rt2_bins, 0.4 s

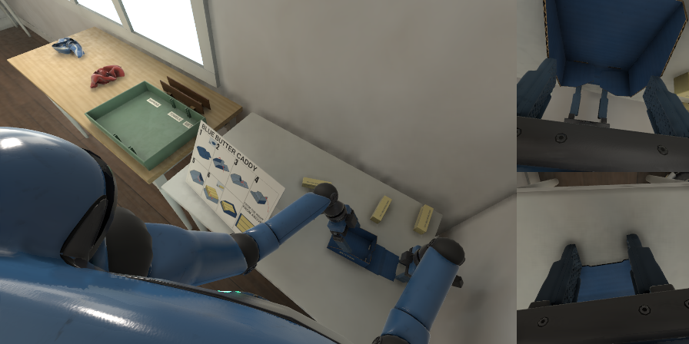R 467 -347 12, 0 0 -100, -100 8 0, 50. L 487 -146 64, -5 -62 -78, 100 -8 0, 94. Base. Camera 93 31 861, 52 24 -82, 43 -90 0

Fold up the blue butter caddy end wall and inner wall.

0 128 131 130 128 128 128 119 128 128 128 128 128 128 0 128 128 128
